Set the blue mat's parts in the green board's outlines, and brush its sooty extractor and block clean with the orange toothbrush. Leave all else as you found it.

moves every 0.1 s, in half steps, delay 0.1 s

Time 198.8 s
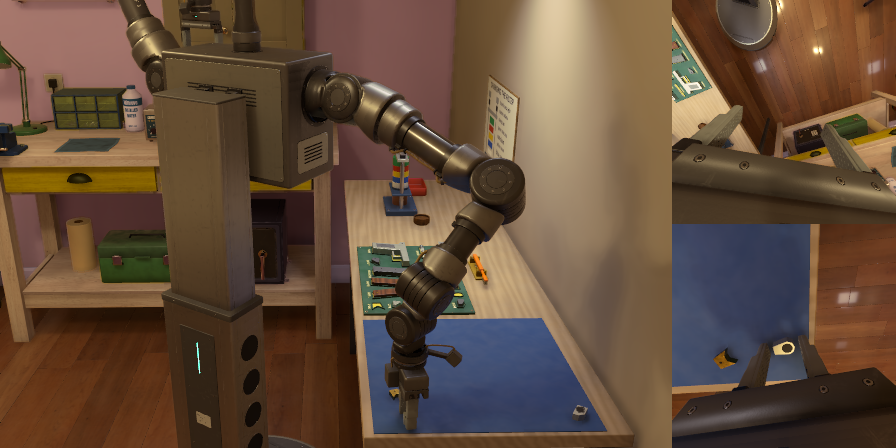C521 R534712542500600500516500401027e574601565 L403570780500600500416500555110e354497738

hold
hold
R500500500500500500492
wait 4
R500498500
hold
R500490500
R500482500
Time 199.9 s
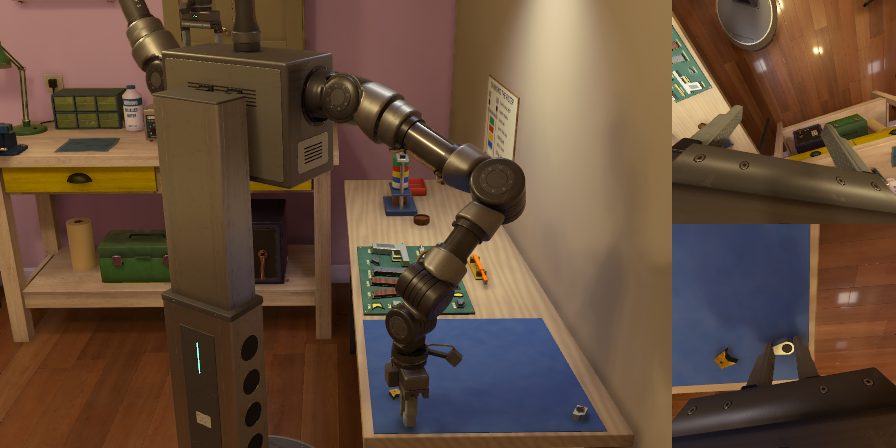C521 R534711542500600500516500401026e575601565 L403570780500600500416500555110e354497738

R503466507498498501500
R507450523500494500500
R518440551500484500500
R527446580501476502500
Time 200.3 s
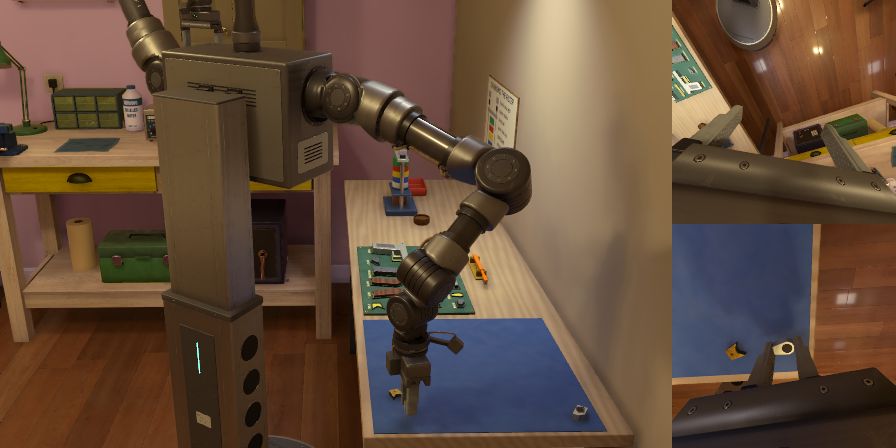C521 R535703546500600500521499402026e578593565 L403570780500600500416500555110e354497738

R537462604501468502500
R541478615501466502500
R541488619502464499500
R541496619502464499500
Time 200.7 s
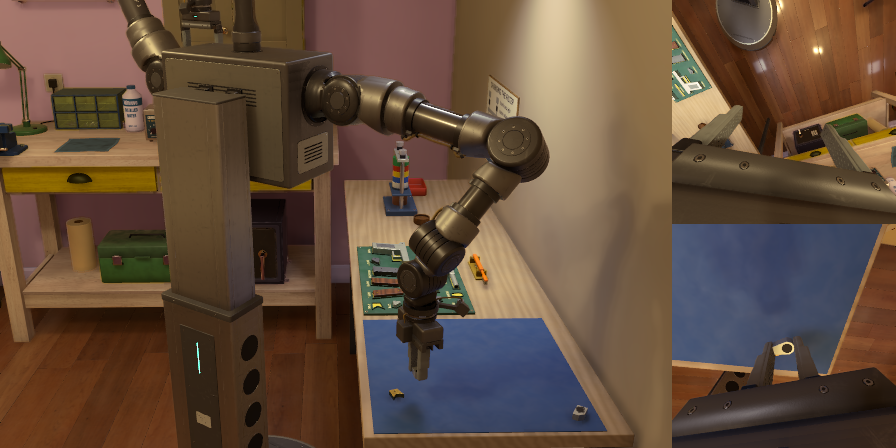C521 R542697567500600500541500409026e584580569 L403570780500600500416500555110e354497738

R541500619500464500500
R543500619501464502500
R542500623501464502500
R542500621501462502500
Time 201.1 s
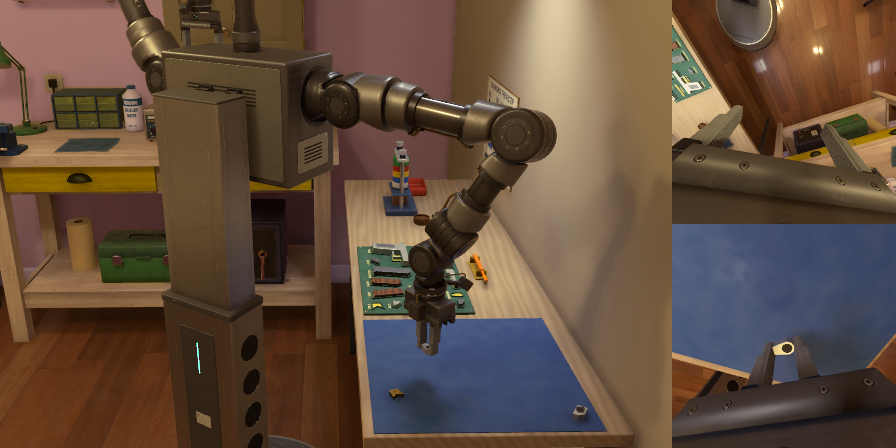C521 R550697590500600500561500421026e586576572 L403570780500600500416500555110e354497738

R541500619500462500500
R542500617500462500500
R542500617498464501500
R543500619498464501500
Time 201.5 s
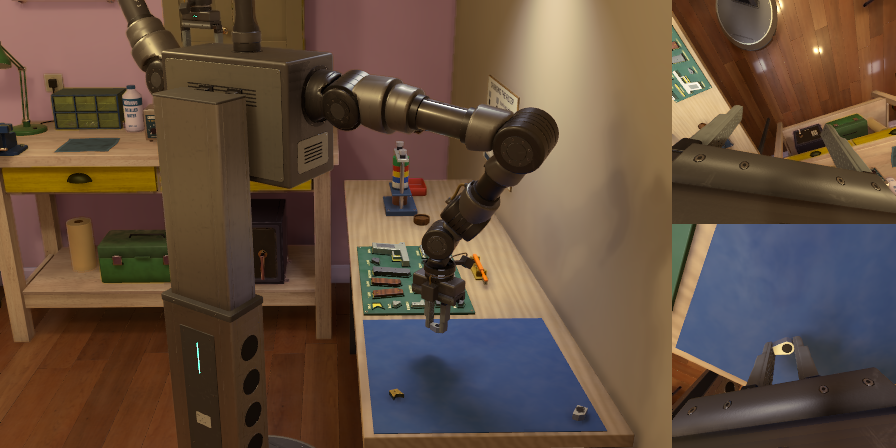C521 R558697612500600501579501438026e588582576 L403570780500600500416500555110e354497738

R543500619497464499500e523564564
R543500619499462498500e524560577
R541500619499462498500
R540500617498464501500
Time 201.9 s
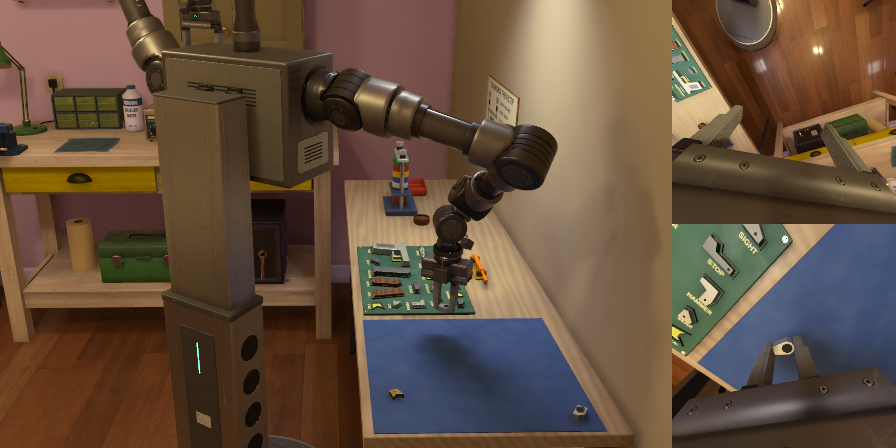C521 R566697635500600501591500459026e593593590 L403570780500600500416500555110e354497738

R540502617498464501500
R543502619500464500500
R542508617500464500500
R541512615500464500500
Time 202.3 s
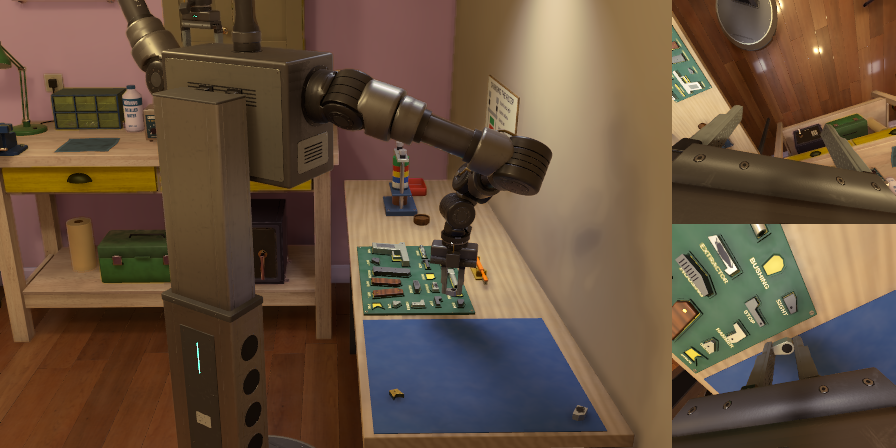C521 R573698658499600500598501482026e595602607 L403570780500600500416500555110e354497738

R534524603499468498500
R527534584501474497500
R518540555501482497500
R512540530
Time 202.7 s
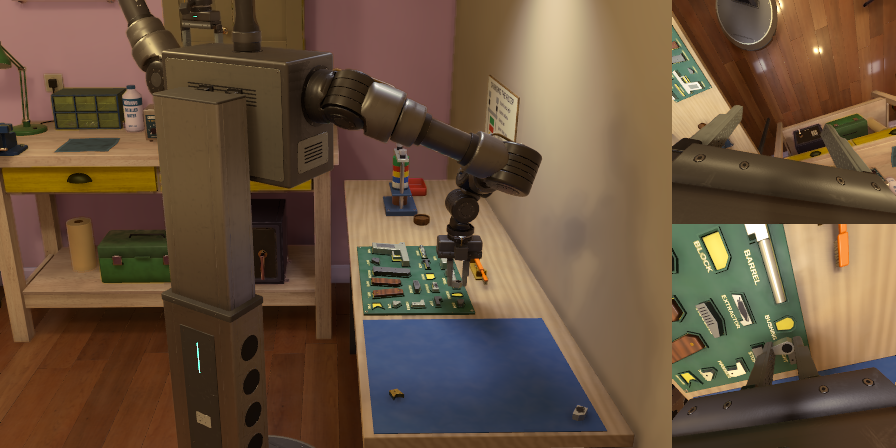C521 R579704675500600500600500500026e594608622 L403570780500600500416500555110e354497738

R504532509
R501518502500500500500
R500506500
hold
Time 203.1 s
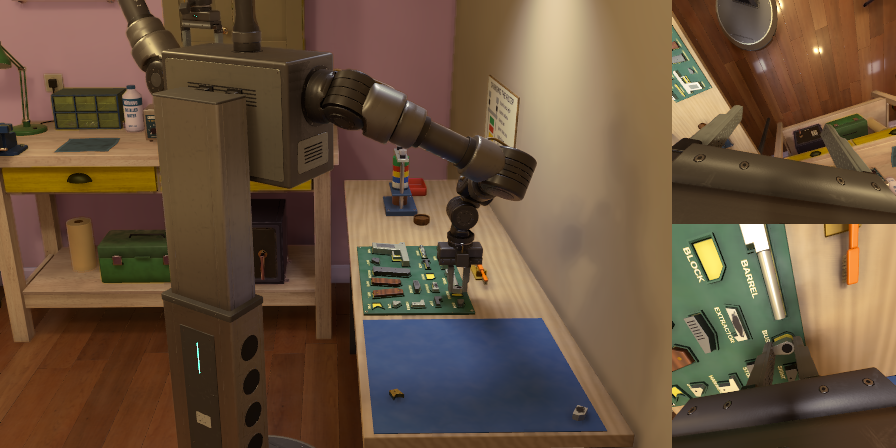C521 R579708676500600500600500501026e593611624 L403570780500600500416500555110e354497738

hold
R500502500
R502506499
R502510499
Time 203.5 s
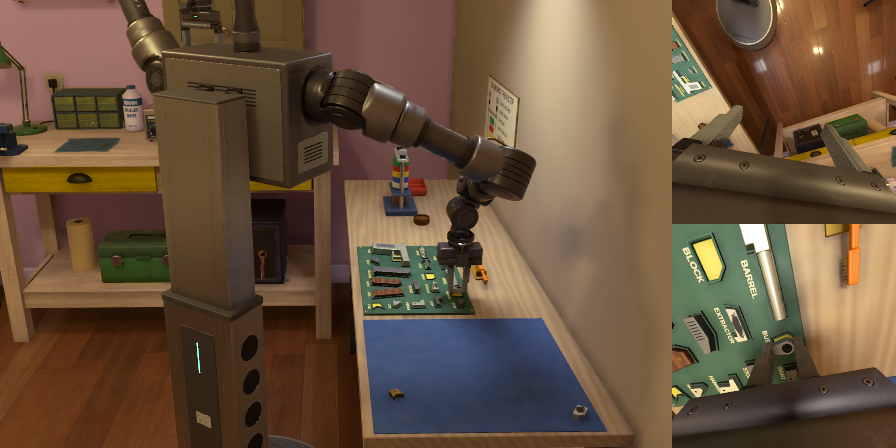C521 R579708676500600500600500501026e593611624 L403570780500600500416500555110e354497738

R500512500
R498510501
hold
R500502500
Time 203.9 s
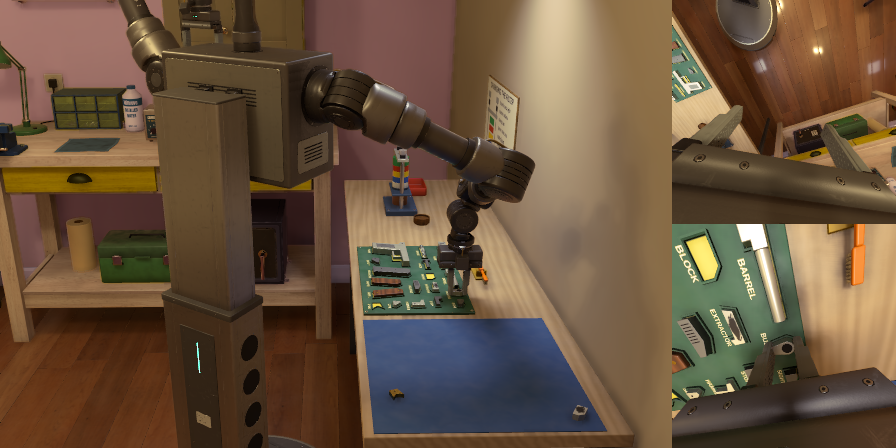C521 R579710676500600500600500501026e593612624 L403570780500600500416500555110e354497738

hold
hold
R499502498500500500510
R499502498500500500508
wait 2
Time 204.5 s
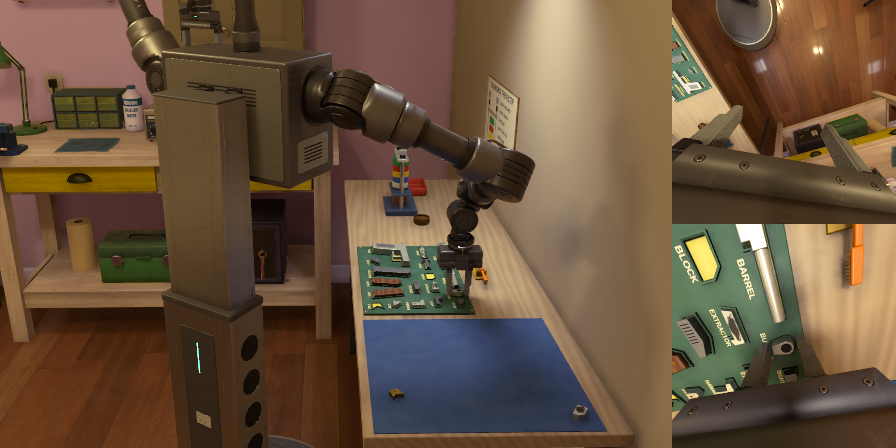C521 R579710676500600500600500501034e593612624 L403570780500600500416500555110e354497738

R500502500
hold
R500496500
R499486498
R503468490
R508452477500502500500
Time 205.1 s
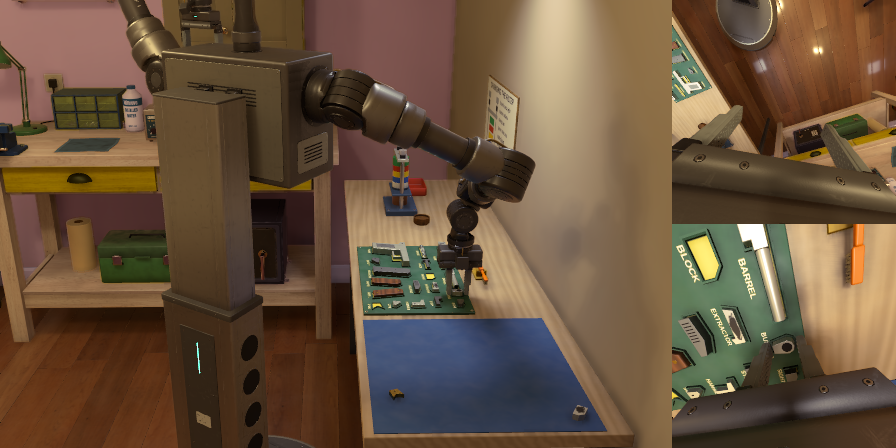C521 R579708676500600500600500501034e593610623 L403570780500600500416500555110e354497738

R515446451500506500500
R524452424500510500500
R529466398500512500500
R535480387501514502500
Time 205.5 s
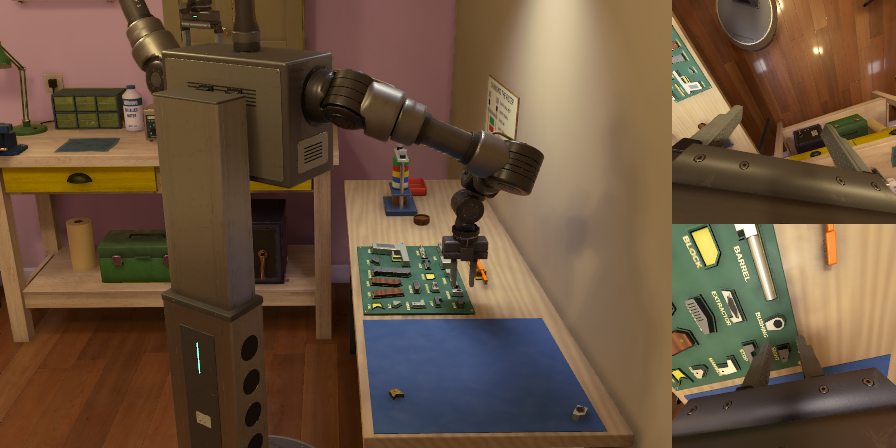C521 R583699666501600500600500497034e596602610 L403570780500600500416500555110e354497738

R535490383501516502500
R535496383500516500500
R533498383500514500500
R535498383500514500500
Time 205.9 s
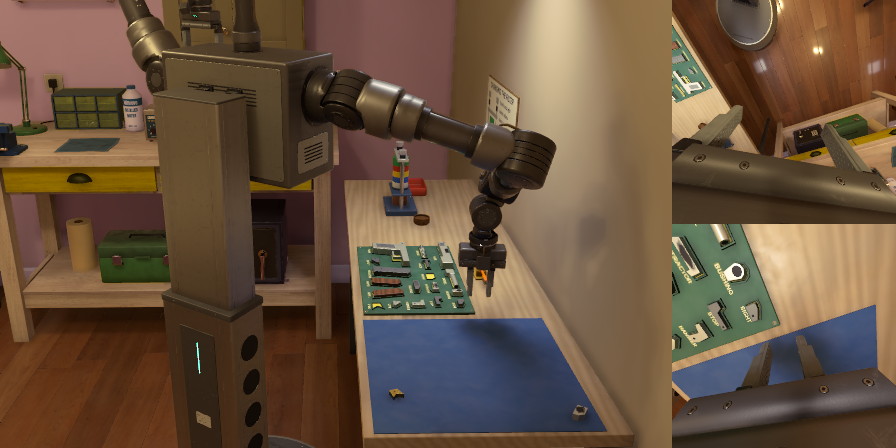C521 R589697644500600500599500487034e594591592 L403570780500600500416500555110e354497738

R535498383500516500500
R535500383500516500500
R535500383500516500500
R535500383500514500500
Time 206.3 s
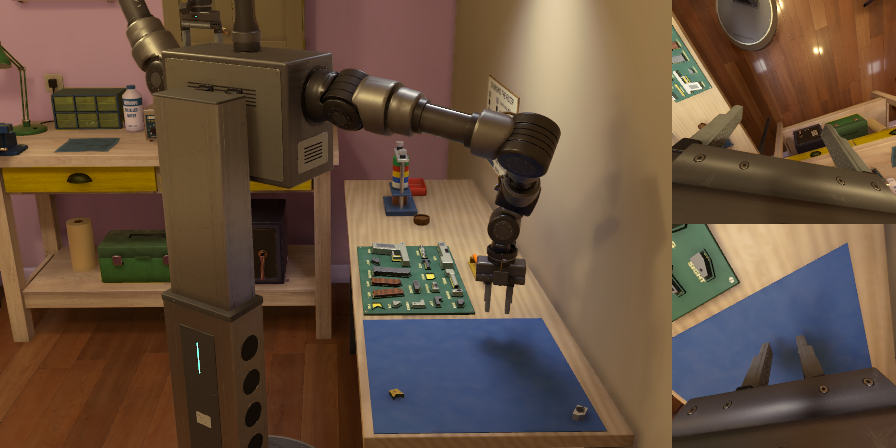C521 R596697622500600500597500477034e590580579 L403570780500600500416500555110e354497738

R533500383500514500500
R533500383500514500500
R535500383500516500500
R535498383500516500500
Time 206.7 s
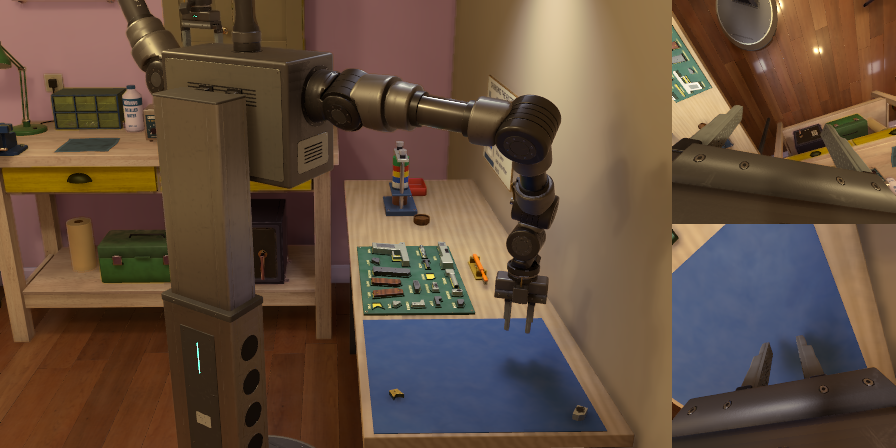C521 R603697600500600500595500468034e588572574 L403570780500600500416500555110e354497738

R536498385500516500500
R534500385500514500500
R535500383500514500500
R533502383499514498500
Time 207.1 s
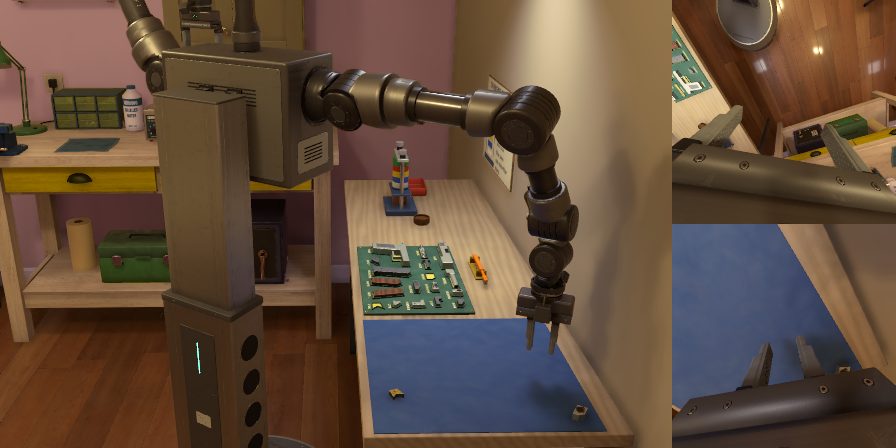C521 R610697578499600500591501458034e586569572 L403570780500600500416500555110e354497738

R533506383499516498500
R531512389500514500500
R529518400500512500500
R524528419500510500500
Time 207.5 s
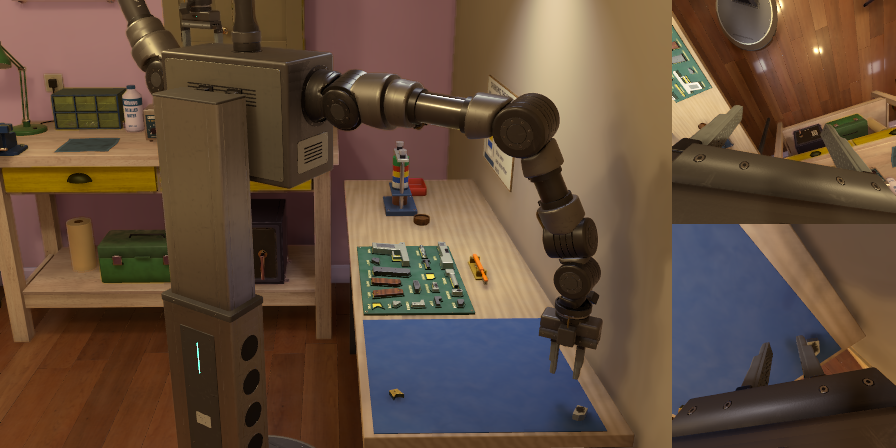C521 R616699556499600500587501450034e587575572 L403570780500600500416500555110e354497738

R518534443499508498500
R509536468
R504528488
R501516497
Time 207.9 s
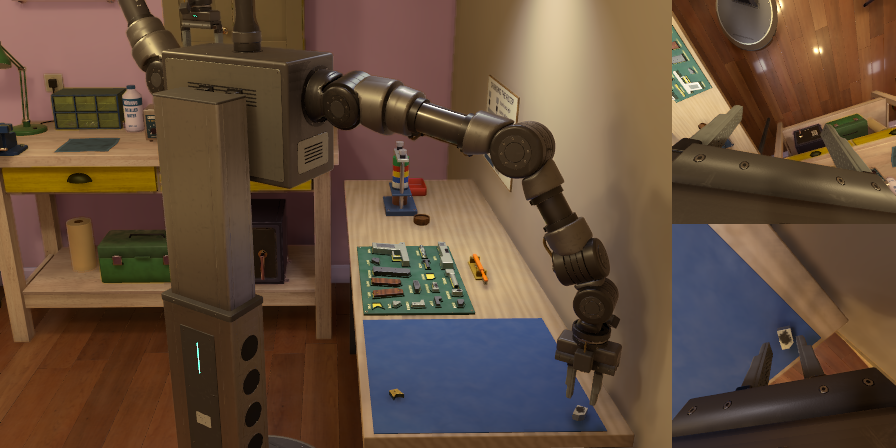C521 R620705546500600501584500446034e586586573 L403570780500600500416500555110e354497738

hold
R498502501
hold
hold
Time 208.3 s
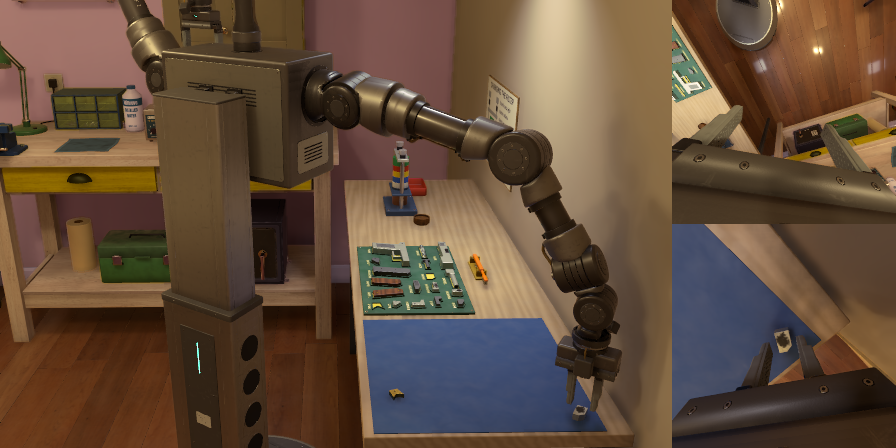C521 R620706546500600500584500446034e586587574 L403570780500600500416500555110e354497738

hold
R500506500
R501512502
R501522502
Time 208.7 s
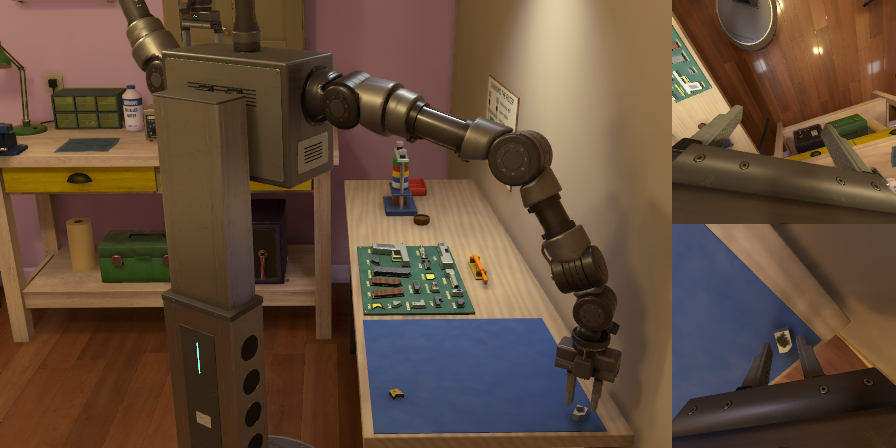C521 R620708546500600500584500446034e586588574 L403570780500600500416500555110e354497738

R502524499
R500522500
R500512500
hold
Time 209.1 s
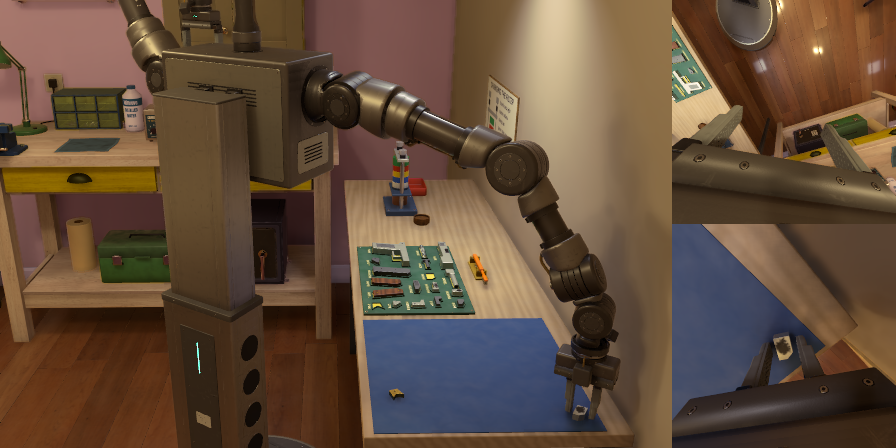C521 R620711546500600500584500446034e585593574 L403570780500600500416500555110e354497738

R500502500
R500500500
hold
hold
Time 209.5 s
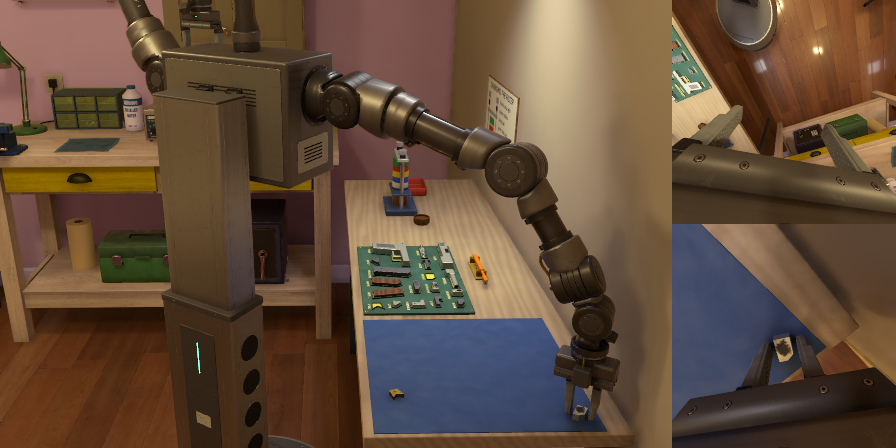C521 R620712546500600500584500446034e585593574 L403570780500600500416500555110e354497738

R500500500500500500478
hold
hold
hold
hold
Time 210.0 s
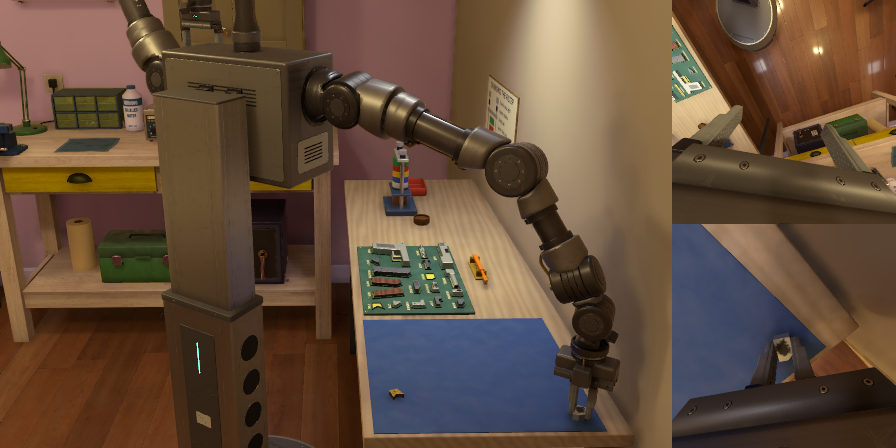C521 R620712546500600500584500446020e585593574 L403570780500600500416500555110e354497738

hold
R500500500500500500492
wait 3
R500498500
hold
R500490500
R500480500
R497464510
R491448525500498500500
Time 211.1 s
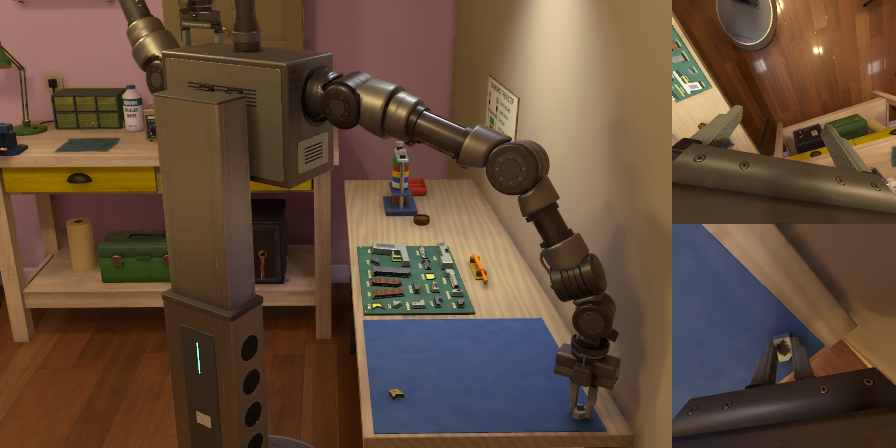C521 R620709546500600500584500446020e586589574 L403570780500600500416500555110e354497738

R484440552500496500500
R472446582501492502500
R463462607499488503500
R458476618499486503500e496450489
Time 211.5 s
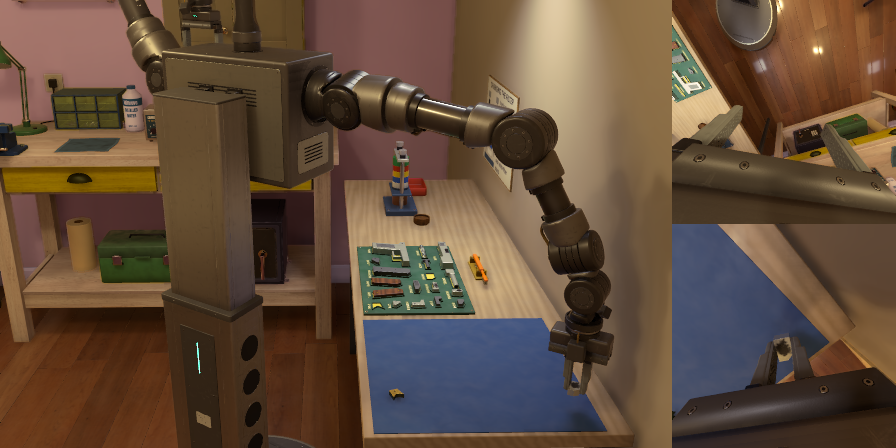C521 R616699557501600500586500449020e586572572 L403570780500600500416500555110e354497738

R460488621501486502500e496474491
R461496623503488501500
R458500622500488500500
R457502620500488500500
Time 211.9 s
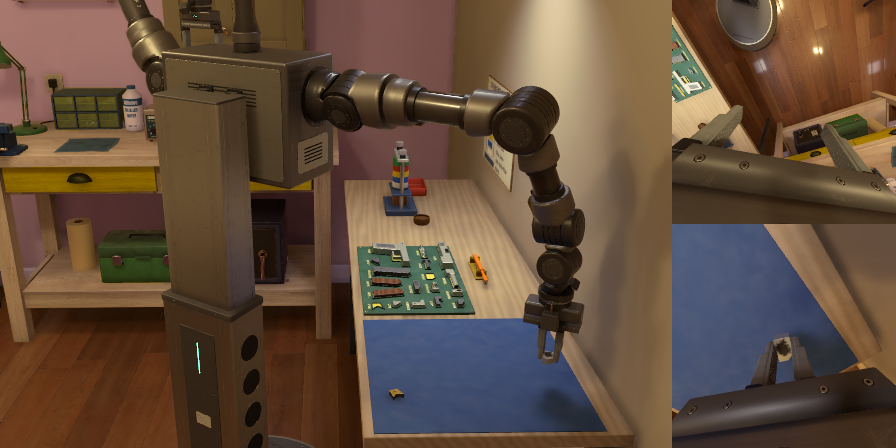C521 R607697583500600500591500458020e586569571 L403570780500600500416500555110e355497738

R459500624500488500500
R459500624501488502500
R461500623501486502500
R458500622500486500500
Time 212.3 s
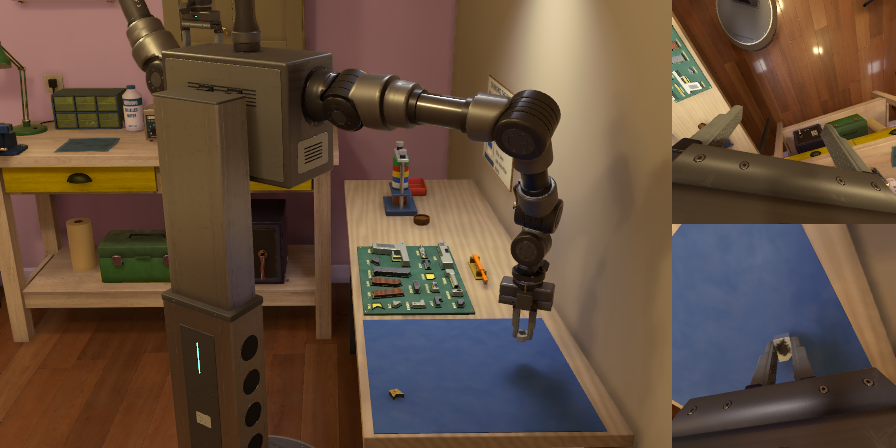C521 R600697603500600500593500464020e588575575 L403570780500600500416500555110e355497738

R460500621500488500500
R458500622500488500500
R460500621500488500500
R459500624500486500500
